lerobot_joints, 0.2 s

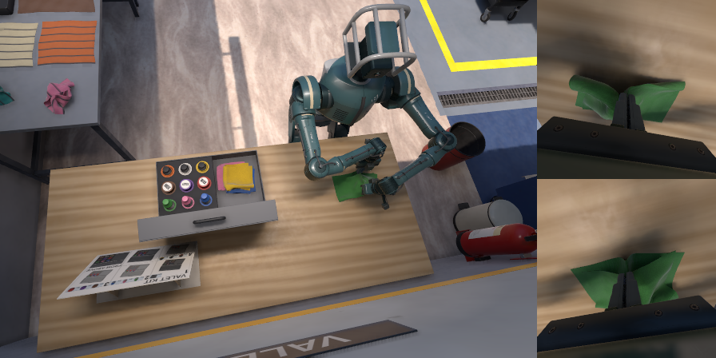R joints 83 4 -93 109 72 -92 107, 335 63 65, 19 0 -98, 3 100 0, 2. L joints 92 21 -101 89 100 -85 -119, 440 57 68, -17 2 -99, -10 -99 -1, 2. Torso joints 363. Base. Camera 678 -597 1287, -29 16 -94, 20 98 10
{"right_j1.pos": 82.8, "right_j2.pos": 3.9, "right_j3.pos": -93.3, "right_j4.pos": 109.4, "right_j5.pos": 71.6, "right_j6.pos": -92.0, "right_j7.pos": 107.5, "right_grip.pos": 2, "left_j1.pos": 91.8, "left_j2.pos": 20.5, "left_j3.pos": -100.6, "left_j4.pos": 89.2, "left_j5.pos": 100.4, "left_j6.pos": -85.0, "left_j7.pos": -118.6, "left_grip.pos": 2, "t1.pos": 363.4, "forward.pos": 0.0, "left.pos": 0.0, "turn_left.pos": 0.0}

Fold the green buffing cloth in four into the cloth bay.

{"right_j1.pos": 85.9, "right_j2.pos": 4.5, "right_j3.pos": -90.8, "right_j4.pos": 110.7, "right_j5.pos": 75.5, "right_j6.pos": -93.8, "right_j7.pos": 107.7, "right_grip.pos": 3, "left_j1.pos": 94.6, "left_j2.pos": 20.4, "left_j3.pos": -99.6, "left_j4.pos": 89.8, "left_j5.pos": 102.8, "left_j6.pos": -86.7, "left_j7.pos": -117.4, "left_grip.pos": 3, "t1.pos": 363.3, "forward.pos": -0.1, "left.pos": 0.0, "turn_left.pos": 0.0}
